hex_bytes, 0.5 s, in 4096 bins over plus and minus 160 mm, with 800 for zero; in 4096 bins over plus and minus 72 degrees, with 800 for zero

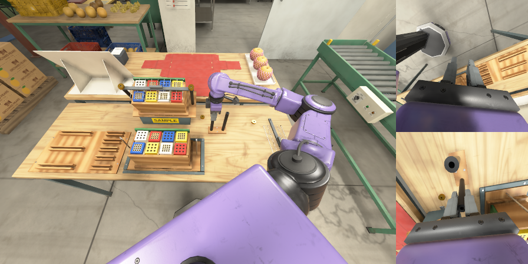R 82 544 457, 0 100 -1, -2 -1 -100, 17. L -462 344 -43, 0 100 0, -78 0 63, 26. Base. Head -31 57. Camera 666, 0 83 55, 100 0 0

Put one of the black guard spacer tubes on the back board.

7E381055A800800800E10800800800800800800B95800800800800800
